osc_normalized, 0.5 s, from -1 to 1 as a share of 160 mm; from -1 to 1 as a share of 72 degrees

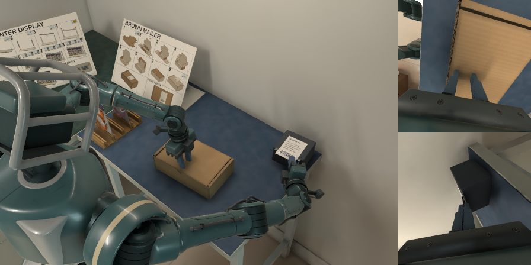R 714 -275 83, 82 54 -18, -23 2 -97, 0. L 487 25 86, 1 -11 -99, 100 4 1, 28. Base. Camera -162 -605 1158, 53 45 -72, 62 -79 -4

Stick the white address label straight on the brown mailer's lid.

[-0.183, 0.085, 0.303, -0.002, -0.050, -0.002, 1.00, 0.127, 0.069, 0.329, 0.000, 0.000, 0.000, 0.49, 0.000, 0.000, 0.000]
